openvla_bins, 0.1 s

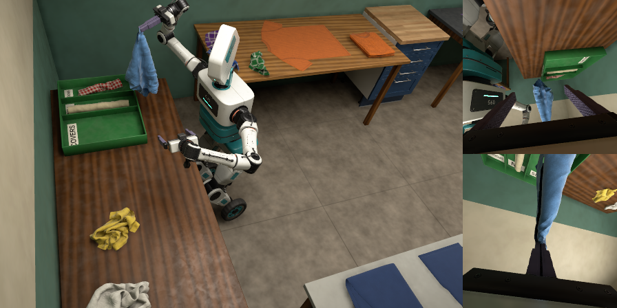R -458 -641 1864, -76 58 -28, 64 62 -45, 2. L -279 -92 1763, -44 -32 84, -89 25 -37, 128. Base. Camera 1606, 12 -66 -74

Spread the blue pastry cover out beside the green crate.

128 128 128 128 128 128 0 128 128 128 128 128 128 255 128 128 129
